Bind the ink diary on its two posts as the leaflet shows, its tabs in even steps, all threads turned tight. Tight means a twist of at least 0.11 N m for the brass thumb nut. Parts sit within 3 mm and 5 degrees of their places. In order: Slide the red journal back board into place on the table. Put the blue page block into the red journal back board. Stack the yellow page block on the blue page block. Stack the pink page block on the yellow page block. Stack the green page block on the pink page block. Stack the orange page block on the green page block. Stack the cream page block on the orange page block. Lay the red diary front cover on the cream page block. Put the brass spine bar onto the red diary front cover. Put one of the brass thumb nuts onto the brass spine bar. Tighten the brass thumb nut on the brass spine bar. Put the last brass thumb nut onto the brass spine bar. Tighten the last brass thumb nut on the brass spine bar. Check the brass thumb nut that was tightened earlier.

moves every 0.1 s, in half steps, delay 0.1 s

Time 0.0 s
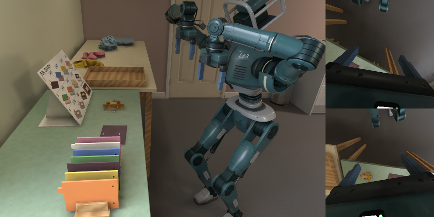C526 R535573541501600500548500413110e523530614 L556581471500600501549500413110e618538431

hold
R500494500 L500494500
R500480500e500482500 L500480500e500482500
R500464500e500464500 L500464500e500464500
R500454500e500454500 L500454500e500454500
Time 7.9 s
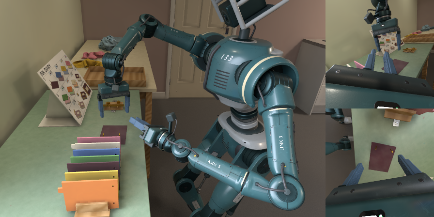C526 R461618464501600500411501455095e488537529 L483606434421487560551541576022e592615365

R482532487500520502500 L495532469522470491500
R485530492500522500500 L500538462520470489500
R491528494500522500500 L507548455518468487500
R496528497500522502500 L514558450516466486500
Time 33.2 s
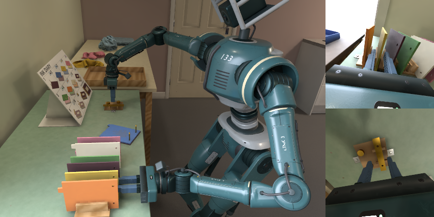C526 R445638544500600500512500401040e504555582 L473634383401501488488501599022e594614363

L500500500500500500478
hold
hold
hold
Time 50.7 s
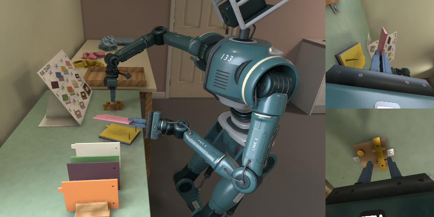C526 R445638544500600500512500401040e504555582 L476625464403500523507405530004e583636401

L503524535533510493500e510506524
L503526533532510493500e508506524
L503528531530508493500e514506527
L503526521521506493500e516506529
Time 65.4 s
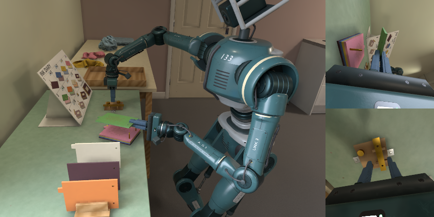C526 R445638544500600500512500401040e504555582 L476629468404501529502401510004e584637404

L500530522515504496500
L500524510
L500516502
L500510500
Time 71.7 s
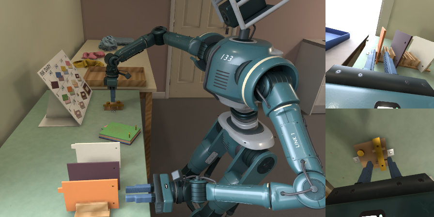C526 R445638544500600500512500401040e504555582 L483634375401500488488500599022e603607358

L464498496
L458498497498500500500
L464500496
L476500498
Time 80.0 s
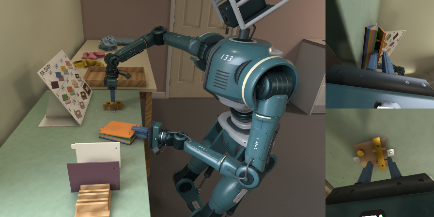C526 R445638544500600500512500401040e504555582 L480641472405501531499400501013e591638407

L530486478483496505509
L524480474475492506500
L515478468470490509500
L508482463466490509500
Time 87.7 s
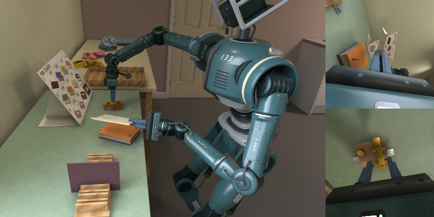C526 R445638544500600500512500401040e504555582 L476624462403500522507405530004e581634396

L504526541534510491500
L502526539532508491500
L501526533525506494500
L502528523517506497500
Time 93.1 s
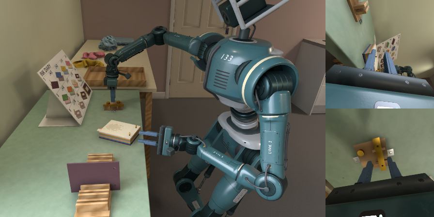C526 R445638544500600500512500401040e504555582 L487634447402501519507410542022e598632389

L496498435467490507500e501478456
L496500435467490507500
L498502435465490505500
L498502433465490503500
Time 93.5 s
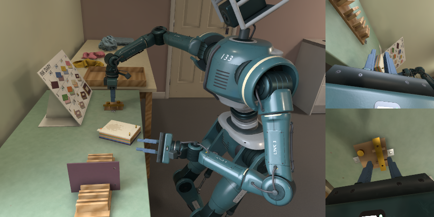C526 R445638544500600500512500401040e504555582 L487634435401501513508422562022e599628382

L497500433465490503500
L496500435467490503500
L496500435467490503500
L498500435465490503500
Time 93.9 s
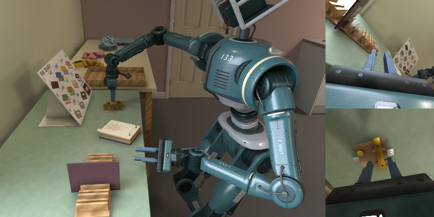C526 R445638544500600500512500401040e504555582 L486634418400501505504443582022e600622372

L498500435465490503500
L496500437465490501500
L493500442466490499500
L492502450466490499500
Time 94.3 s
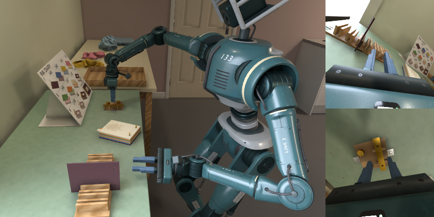C526 R445638544500600500512500401040e504555582 L485634405400500498498467594022e601617367

L491502456466490499500
L490500460466490499500
L490500462468490497500
L492500472476492498500
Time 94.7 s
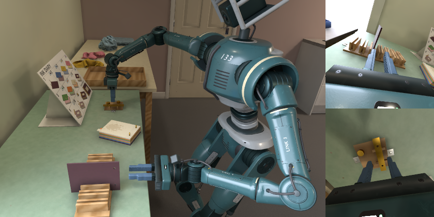C526 R445638544500600500512500401040e504555582 L483634396400500490490492599022e600615364

L495500481484494499500
L498500489490498498500
hold
L500500502500500500500
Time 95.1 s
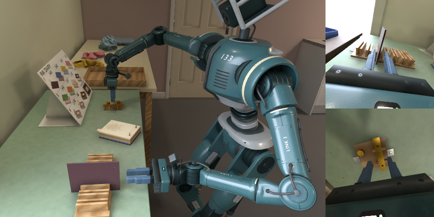C526 R445638544500600500512500401040e504555582 L483634393401500488488500599022e599614364

hold
hold
L492500499
L480500499498500498500
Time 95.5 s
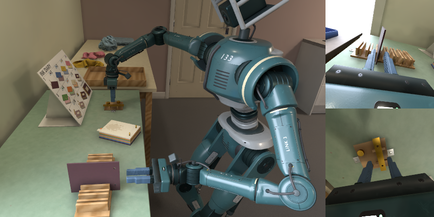C526 R445638544500600500512500401040e504555582 L482634393401500488488500599022e599614364

L466498499
L458500497e465508505
L462500496
L472500498
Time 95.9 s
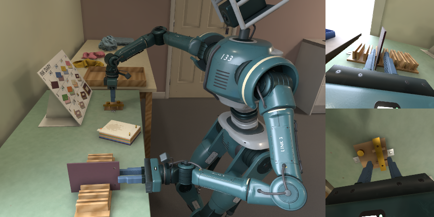C526 R445638544500600500512500401040e504555582 L474634392401501488488501599022e593616365

L486500498
hold
hold
L500498500500500500478
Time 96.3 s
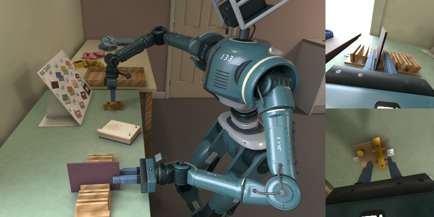C526 R445638544500600500512500401040e504555582 L472634392401501488488501599022e591617366

hold
hold
L500500500
hold
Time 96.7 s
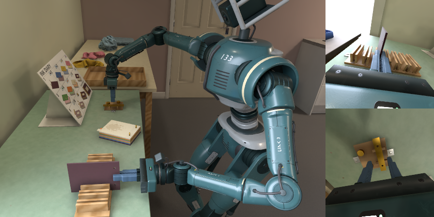C526 R445638544500600500512500401040e504555582 L472634392401501488488501599003e591616365

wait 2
Le488486486
Le479474476
Le477472476
L500502502e479474480
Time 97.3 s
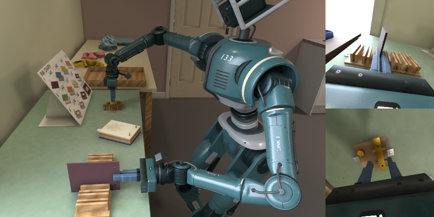C526 R445638544500600500512500401040e504555582 L472634392401501488488501599003e588612362

L502494500e482476483
L504482501e494482485
L506460501
L508436501
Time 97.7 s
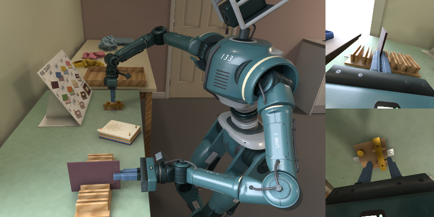C526 R445638544500600500512500401040e504555582 L473632392401501488488501599003e586609359

L510414502
L514406500
L515410504504502501500
L516422517512504502500
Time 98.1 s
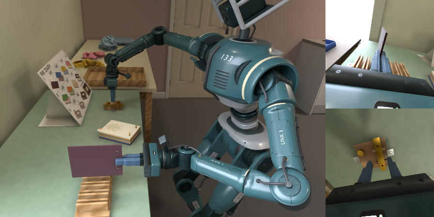C526 R445638544500600500512500401040e504555582 L475613392401501488488501599003e588600353

L513444532522506503500
L509470548530508505500
L503490559534510503500
L500506565536510504500
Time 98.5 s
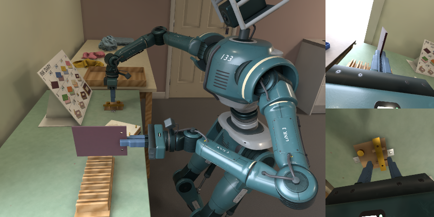C526 R445638544500600500512500401040e504555582 L478603399400501492492486599003e587599353

L500516567536510502500e481540529
L500522565536510502500
L500524563534510501500
L500528565535510499500
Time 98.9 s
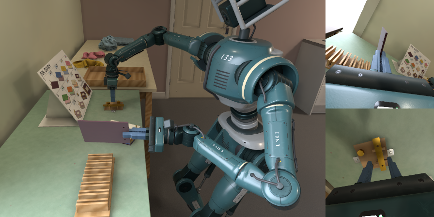C526 R445638544500600500512500401040e504555582 L477607415400500500500457590003e583611361

L500526565535510497500
L500526563537510498500
L500526563537510498500
L500526563535510497500
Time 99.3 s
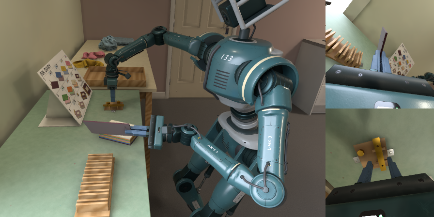C526 R445638544500600500512500401040e504555582 L477612427400501507505437577003e582618368

L500526563535510497500
L500526563535512495500
L500526565535512495500
L500526565535510495500
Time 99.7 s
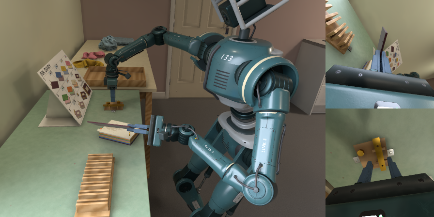C526 R445638544500600500512500401040e504555582 L477618441401500515508418557003e582626378

L500526563535510493500e500526549
L500524563534510491500e499522546
L502524563534510491500e502522551
L500526563533510493500e508522554
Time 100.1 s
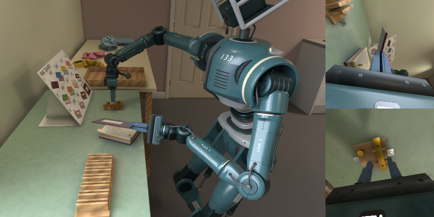C526 R445638544500600500512500401040e504555582 L477624456403501523506405530003e583633392

L500526561533510493500
L499526557532510491500
L501528547526508492500e506510539
L501528531517504495500
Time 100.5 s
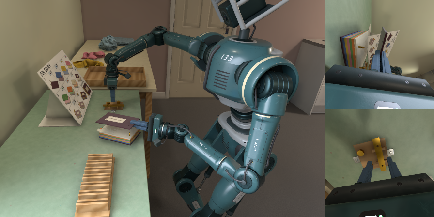C526 R445638544500600500512500401040e504555582 L477630469405500530502400506003e584637403

L502526514509502497500
L499520506
L500512502
hold
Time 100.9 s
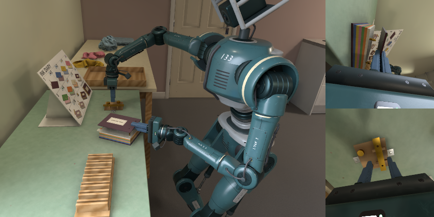C526 R445638544500600500512500401040e504555582 L478635473405500531500400500003e586637407

hold
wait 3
L500502498
L500504498
L500508498498502500500
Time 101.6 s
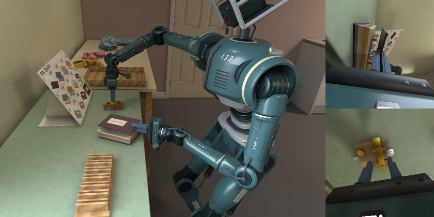C526 R445638544500600500512500401040e504555582 L478636472405500531500400500003e586638407

L500510498
L500510498
L500508500
L500508500
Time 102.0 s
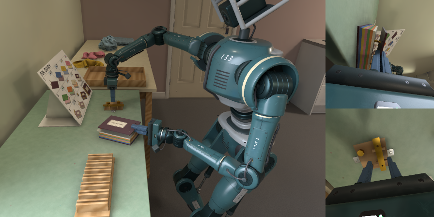C526 R445638544500600500512500401040e504555582 L478638472405501532499400501003e587638407

L500508500
hold
hold
L500500500
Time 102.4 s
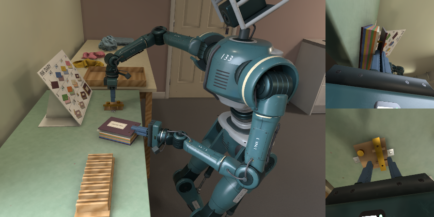C526 R445638544500600500512500401040e504555582 L478639472405501532499400501003e587638407

hold
L500500500500500500510
R500506500 L500500500500500500509
R500514498
R500524498
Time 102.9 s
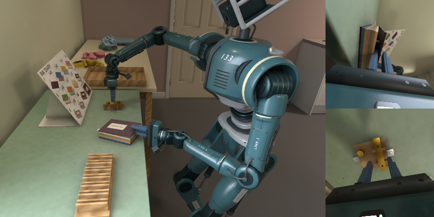C526 R445639544500600500512500401040e504556582 L478638472405500532500400501012e587638407

R500530498
R500528500
R500524500
R500518500 L500502500
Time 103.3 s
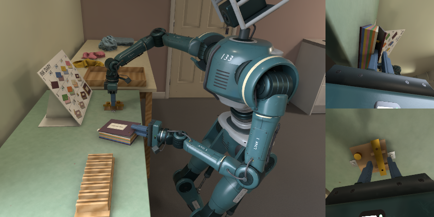C526 R445645544500600500512500401040e503558581 L478638472405500532500400501012e587638407

R500512500500500500460 L502500498
R500506500 L513498496
L524498492
R500500498 L528498490
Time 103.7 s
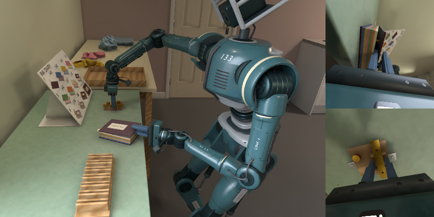C526 R445647544500600500512500401020e502559580 L480638471405501532499400501012e589638406

L526496492
R500500500 L513496496
L500492502
L491494505
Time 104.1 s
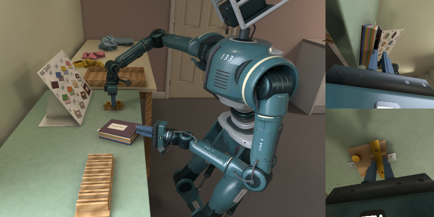C526 R446647544500600500512500401019e502559580 L483637470405501532499400501012e592637404

L491496505
R500492500 L491498503
R500482500 L494500501
R500476500 L502502498
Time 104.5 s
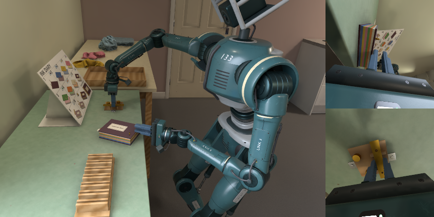C526 R446646544500600500512500401019e503558580 L482637471405501532500400501012e590637405

R500476500 L515500494
R500484500 L530498487
L540496478
L546490467
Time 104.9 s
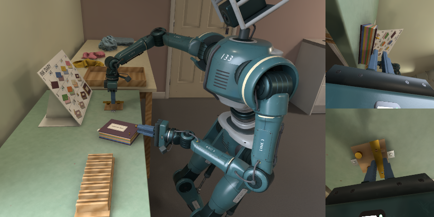C526 R446642544500600500512500401019e503557581 L486636469405501532499400501012e593637403

L547482457
L546480453
L544480454
L534482463
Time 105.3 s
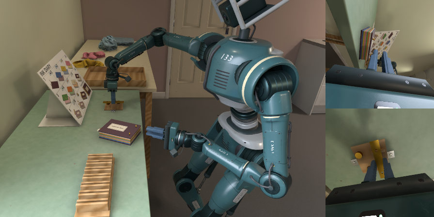C526 R446642544500600500512500401019e503557581 L498632459405501532499400501012e605632392

L520488475
L508494487
hold
hold
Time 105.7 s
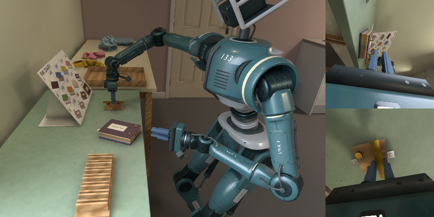C526 R446642544500600500512500401019e503557581 L500630455405501532499400501012e608630388

hold
R506498487500494500500
R513496472500488500500
R524492451502478500500
R533490432500470500500
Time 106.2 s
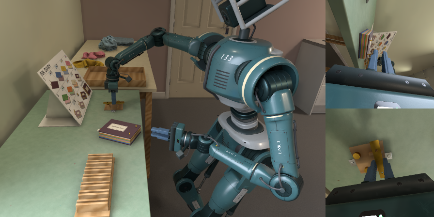C526 R447642540500600500518500402019e503556580 L500631455405501532500400501012e608630389

R537488421500464500500e483486477
R539488417500462498500e478486470
R542488416500462498500e479486468
R542488416500462500500
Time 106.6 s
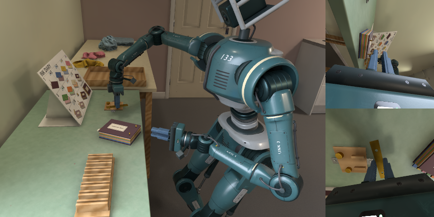C526 R456639522500600500544500410019e499553575 L500630455405501532500400501012e608630389

R540488415500462500500
R540486415500462500500
R541488417500462500500
R542488416500462500500
